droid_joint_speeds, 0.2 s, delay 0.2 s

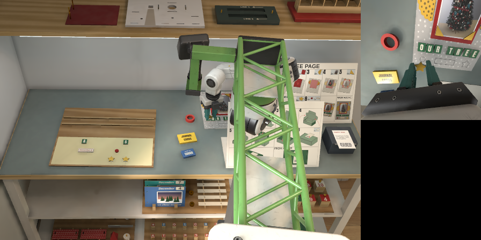R joints 30 84 -118 90 -96 62 36, 770 117 865, 0 0 -100, 46 -89 0, 28. Torso joints 497. Base. Camera -691 167 2225, 72 5 -69, 10 -99 3

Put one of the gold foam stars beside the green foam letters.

[-0.01, 0.00, 0.00, 0.00, 0.00, 0.00, 0.01, 0.77, 0.000, 0.034, -0.101, 0.01]
